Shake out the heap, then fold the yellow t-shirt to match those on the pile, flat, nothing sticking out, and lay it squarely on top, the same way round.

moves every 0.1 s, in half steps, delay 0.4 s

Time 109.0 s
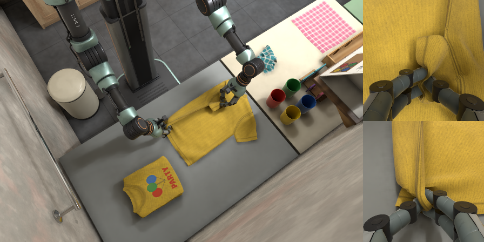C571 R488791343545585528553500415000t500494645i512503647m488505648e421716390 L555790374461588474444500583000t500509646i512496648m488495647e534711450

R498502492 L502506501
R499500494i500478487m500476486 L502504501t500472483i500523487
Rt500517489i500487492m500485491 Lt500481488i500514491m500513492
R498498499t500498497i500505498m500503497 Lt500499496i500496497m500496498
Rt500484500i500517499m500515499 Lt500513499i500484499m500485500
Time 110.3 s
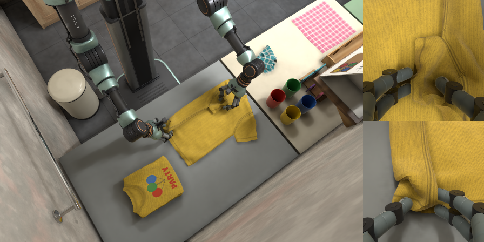C571 R488792341545585528553501415030t500476646i512523647m488522647e422715388 L556792374461588474444500583031t500525645i512477647m488477646e535711449

Lt500496499
Lm500502500
Lt500501500
Lt500501501i500500501m500500501
Rt500495500i500505500m500504500 Lt500502501i500499501
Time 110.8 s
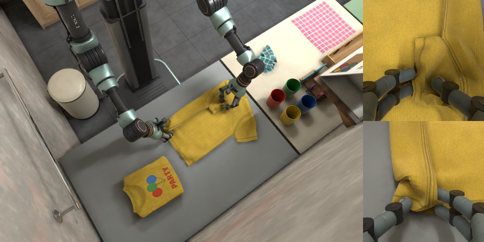C571 R488792341545585528553501415028t500477645i512522647m488522646e422715388 L556792374461588474444500583019t500518644i512482646m488482646e535711449

R496490495t500494500i500506500m500506500 L503490499t500504501i500497501m500497501
R491482489 L507480497t500508501i500492501m500492501
R488472482 L513468494t500510501i500490500m500490500
R489468481 L515462491i500491500m500491500
R496464481497500505500 L517462489503502495500
R504466483494498508500 L515464488508502488500
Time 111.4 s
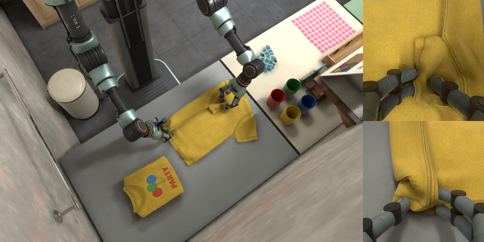C571 R488792341545585528553501415035t500473645i512525647m488525646e422715388 L556792374461588474444500583019t500519645i512483646m488483646e535711449

R511466483493498510500 L514464486509502487500
R514464478493498510500 L515464484510502485500
R517462475493498510500 L517466482510502485500
R519462472493496510500 L517466482509502487500
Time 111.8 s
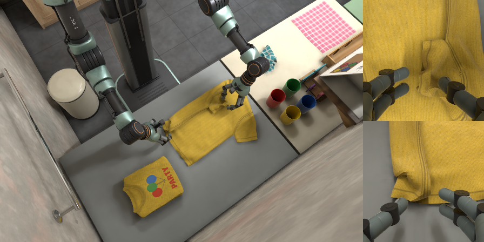C571 R486786337544586528553500415040t500471645i512528647m488528646e420715386 L559785372462589475444500583038t500528646i512473647m488473647e536710449

R524460468492496509500 L519462479507504486500
R523462469493498510500 L518466481509504487500
R515474481 L510476488507502490500
R504488493
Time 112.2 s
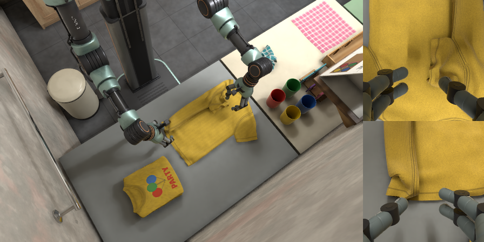C571 R488779332537590524554500416040t500471645i512528647m488528646e424714384 L563778369471594482446500584040t500529646i512472647m488472647e535709444

hold
hold
hold
hold
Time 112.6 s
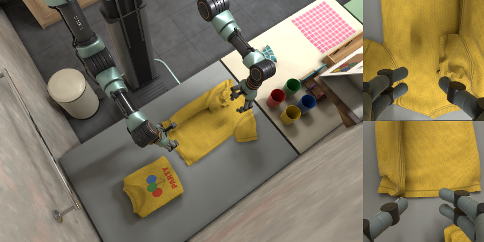C571 R493772326531593521555500417040t500471645i512528647m488528646e431711380 L566772365479597487447500585040t500529646i512472647m488472647e535706439

R497508527t500508500i500495500m500492500 L488510526501510496500t500498500i500501500m500501500
R495518552501500498500t500510500m500490500 L477520549501520491500t500492498i500506499m500506499
R492522567502500497500t500505500i500495500m500495500 L469526561502524489500t500496500i500504500m500503500
R492520562501500496500t500504500i500495500m500495500 L470524559501524488500t500493498i500505499m500505499
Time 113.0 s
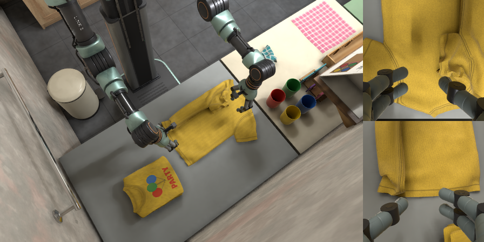C571 R493772326531593521555500417040t500471645i512528647m488528646e431711380 L566772365479597487447500585040t500529646i512472647m488472647e535706439

R492522555501500496500i500495500 L475526553502526487500t500486496i500511497m500511497
R495524547502500497500i500499500m500499500 L479528546503526488500t500498500i500502500m500502500
R495524540504500498500t500508497i500495498m500495498 L483526537503526488500t500505502i500498501m500498501
R496524531502500497500t500502500i500498500m500498500 L485526531502524489500
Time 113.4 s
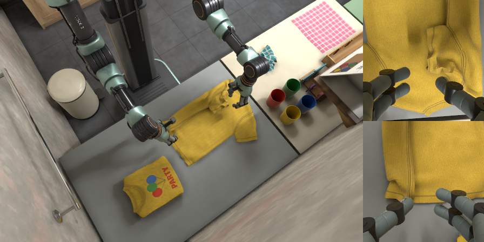C571 R492775334532592522555501417026t500479645i512524647m488521646e429714387 L563776372483598490457501590031t500524645i512475646m488475646e529711445

R497524522502500497500t500505498i500495499m500496499 L487526523502524489500
R496524517502500497500t500496501i500500501m500501501 L490524515502524489500
R497524508t500497501m500502501 L496524507501516491500
R498528503 L498528503
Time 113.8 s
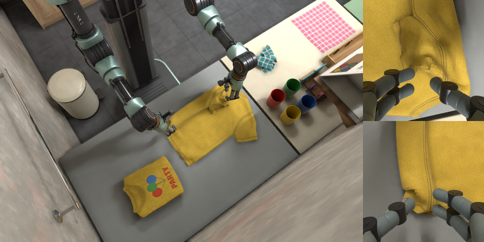C571 R491780344534591523555500417020t500482645i512520646m488518646e426717395 L559781382490599494474503597022t500519644i512480646m488479646e522715452

R500528500 L499530502
R500528500 L499526502
R499522502 L499520502
R499516502 L499514502
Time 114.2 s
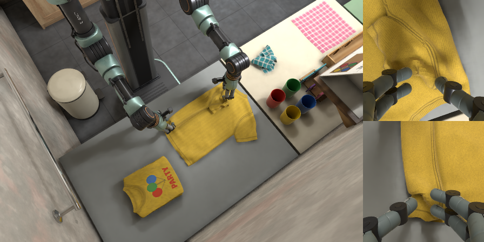C571 R490785347536590524555500417018t500482645i512517646m488517646e425717397 L557787385496600496490503599030t500524646i512477646m488477646e517716454

hold
hold
R499498502
hold
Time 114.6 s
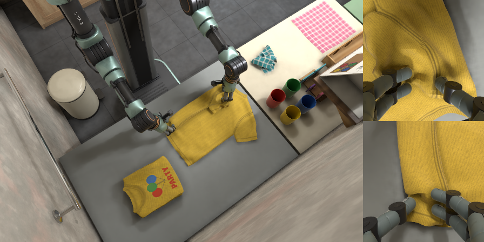C571 R491791347536590524555500417020t500481645i512518647m488518647e426717396 L557793385497600497490503599030t500524646i512477646m488477646e518715454

R497498501 Lt500501500
R496498499 Lt500504500i500497501m500498500
R492498497 L500500500i500496501
R489498495 L499500497t500506500i500494501m500496500
R487498494 L501500496t500506500i500493500m500496500
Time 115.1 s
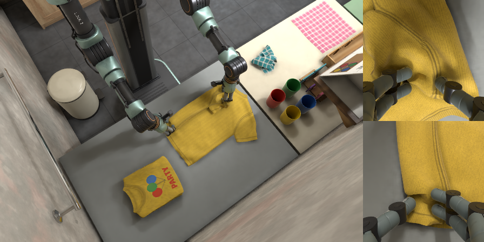C571 R491792347536590524555500417020t500481645i512518647m488518647e426717396 L557794385497600496490503599030t500524646i512477646m488477646e518715453

R489500495 L499500494t500506500i500492500m500496500
R492500494 L499500494t500506500i500491500m500496500
L501500496t500507499i500490500m500495500
R497498498 L501498496t500506499i500490500
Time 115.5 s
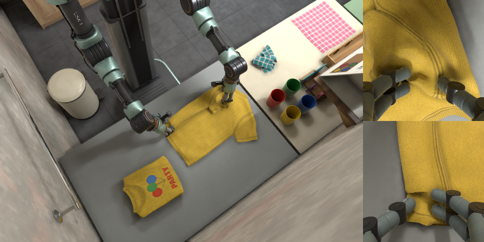C571 R489792346536590524555500417020t500481645i512518647m488518647e425717395 L557794385497600496490503599036t500528645i512475647m488474646e519715453

L501498496t500508500i500490500m500495500
L499498494i500491500m500496500
L499498494t500507500i500491500m500494500
L501498496t500505500m500496500
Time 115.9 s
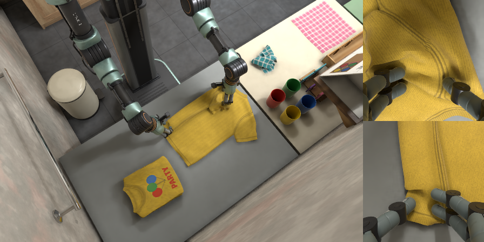C571 R488793345536590524555500417020t500481645i512518647m488518647e424717394 L557794384497600496490503599050t500535645i512467646m488469647e519715452

L501500496t500506500i500493500m500495500
L501500496
L499498494t500506500i500494500m500495500
L501498496
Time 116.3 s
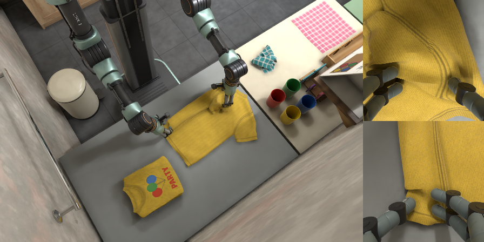C571 R488793345536590524555500417020t500481645i512518647m488518647e424717394 L557794382497600496490503599064t500542645i512458646m488464647e519714451

L501498496t500506500i500492500m500495500
L501498496i500494500m500496500
L499498494t500506500i500493500m500494500
L499498494i500494500m500496500
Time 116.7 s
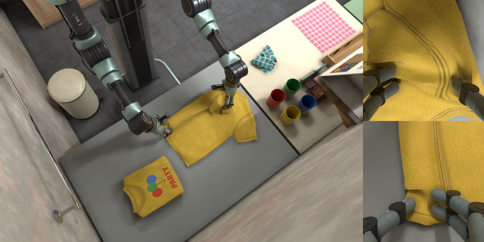C571 R488793345536590524555500417020t500481645i512518647m488518647e424717394 L557794381497600496490503599073t500547645i512455646m488459647e520714449

L501498496t500503501i500495500
Li500497500
L499500502t500499501i500499500
Lt500494500i500501500m500502500
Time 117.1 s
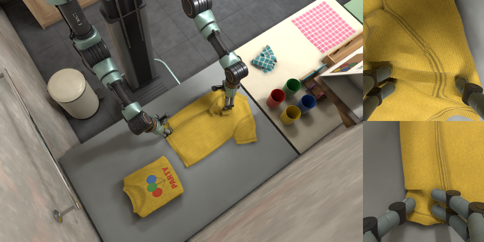C571 R488793345536590524555500417020t500481645i512518647m488518647e424717394 L558794380497600496490503599083t500552645i512450646m488454647e520714448

Lt500490500i500505500m500505500
R499498502 Lt500486499i500509500m500509500
Lt500486499i500510500m500509500
Lt500491499i500507500
Lt500493500i500507500m500507500
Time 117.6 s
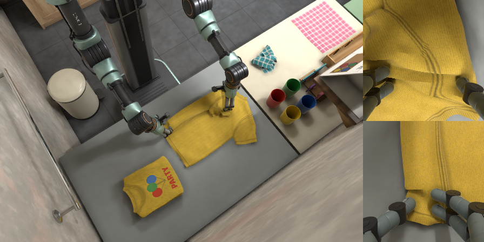C571 R488793345536590524555500417020t500481645i512518647m488518647e424717394 L558794379497600496490503599083t500551646i512449647m488453647e521713447

Li500506500
Lm500504500
Li500504500m500503500
Lm500503500
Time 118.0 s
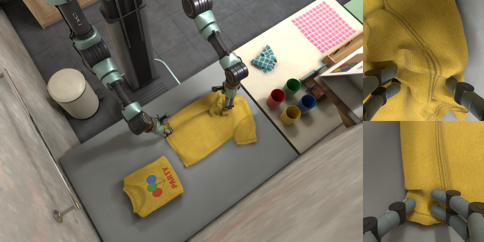C571 R488792345536590524555500417020t500481645i512518647m488518647e424717394 L558794379497600496490503599060t500537645i512458646m488462647e521713447

hold
Rm500501499
Lt500499500
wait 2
Rm500500501
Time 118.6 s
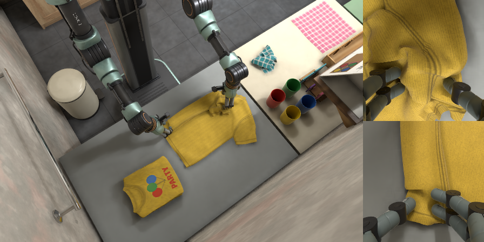C571 R487792345536590524555500417020t500481645i512518647m488518646e424717394 L558794379497600496490503599052t500534645i512463647m488469647e521713448

hold
hold
Rm500499500
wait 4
L498498506
L497498512
L496500517
L497500515
L499500516
L499498516
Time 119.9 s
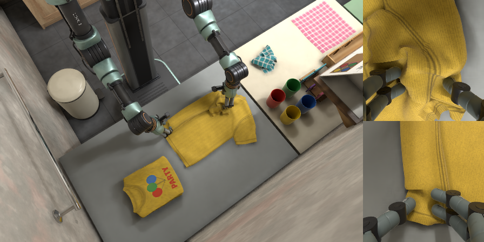C571 R487793345536590524555500417020t500481645i512518647m488518646e424717394 L558794380497600496490503599051t500534645i512463647m488469647e520713448

L496500517
L497500515
L497500515
L496500517
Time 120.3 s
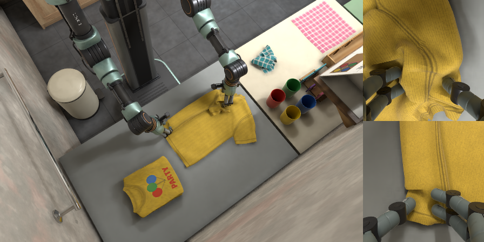C571 R487792345536590524555500417020t500481645i512518647m488518646e424717394 L557794383497600496490503599050t500533645i512463647m488469647e519714450

L496498517
L496498517
L497500515
L497500515
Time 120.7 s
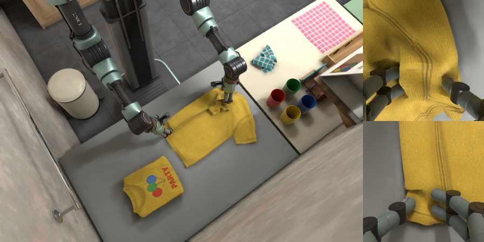C571 R487792345536590524555500417020t500481645i512518647m488518646e424717394 L557794386497600496490503599050t500533645i512463647m488469647e518715453

L497500515
L497500515
hold
Rm500500501
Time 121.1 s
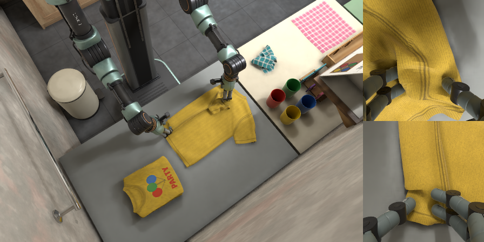C571 R487792345536590524555500417020t500481645i512518647m488518646e424717394 L556794388497600496490503599050t500533645i512463647m488469647e517716456

hold
hold
hold
R499494502 L499494502
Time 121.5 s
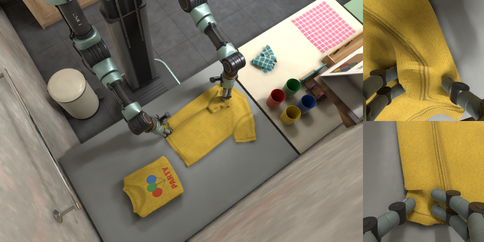C571 R487792345536590524555500417020t500481645i512518647m488518647e424717394 L556794391497600496490503599049t500532645i512463647m488469647e516717458

R499490502 L499490502t500504500i500499500m500496500
R499484502m500500499 L500486500t500508500i500497500m500492500
R497482501t500496500i500504500m500504499 L499480497t500508500i500496500m500491500
R497476498t500495500i500505500m500505499 L500474493m500494500
R498472496m500505500 L501468491
R498470492 L503464488
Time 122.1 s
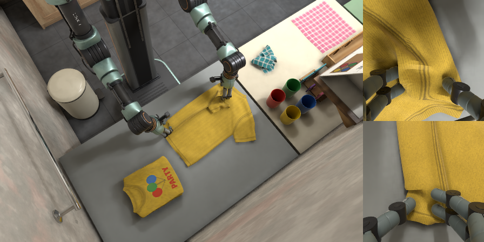C571 R487791345536590524555500417020t500481645i512518647m488518647e424717394 L556793391497600496490503599052t500534645i512463647m488467647e516717458

R502468487t500496500i500504500m500504500 L504462483500498500500t500496500i500504500m500504500
R505468484499500502500t500494500i500506500m500506500 L504464479501490503500t500495500i500505500m500505500
R508468481498500503500t500495500m500505500 L505468477500484507500i500505500m500505500
R513468477497500505500 L510468473500480507500t500499500i500501500m500501500
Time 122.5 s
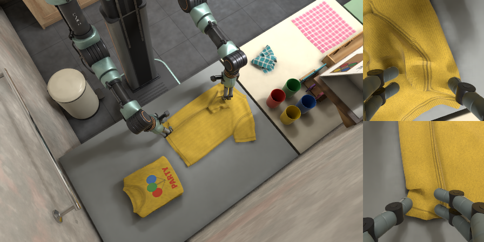C571 R487787344536590524555500417029t500477645i512522647m488522646e423717395 L556788389497600496490503599064t500541645i512460647m488460647e516717458

R516470472496500507500 L513470473500478507500t500494499i500505499m500505499
R521470468496500507500 L514470468500478507500t500497500i500503500m500503500
R524470463496498507500 L515470467500478507500t500494500i500505500m500505500
R528470458496498507500 L516470461502478508500t500501500i500500501m500500501
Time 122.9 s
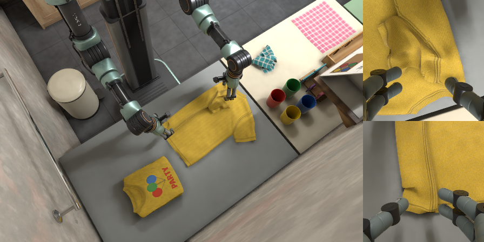C571 R488780340535591523555500417039t500471645i512527647m488527647e424716393 L557781384494600496482503598055t500537645i512464647m488464647e518716454

R528474458497500505500 L517474463500480507500t500501500m500499500
R516482472 L512482474499488504500t500502501i500499500
R506492492
R498498503497500501500
